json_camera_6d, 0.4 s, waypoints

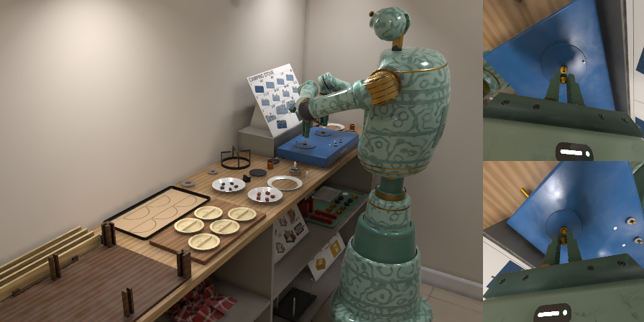R 409 -187 2479, -1 93 37, 52 32 -79, 14. L 298 -124 2318, -1 93 36, -33 -34 88, 14. Base. Camera 1706, 0 -93 -37
{"right": {"position": [0.409, -0.187, 2.479], "rotation": [0.854, -0.184, 0.486, 0.520, 0.319, -0.793], "gripper": 0.014}, "left": {"position": [0.298, -0.124, 2.318], "rotation": [-0.943, 0.114, -0.313, -0.333, -0.341, 0.879], "gripper": 0.014}, "base": [0.000, 0.000, 0.000]}

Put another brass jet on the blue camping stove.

{"right": {"position": [0.410, -0.166, 2.487], "rotation": [0.854, -0.191, 0.484, 0.521, 0.314, -0.794], "gripper": 0.007}, "left": {"position": [0.297, -0.104, 2.326], "rotation": [-0.943, 0.114, -0.313, -0.333, -0.341, 0.879], "gripper": 0.007}, "base": [0.000, 0.000, 0.000]}
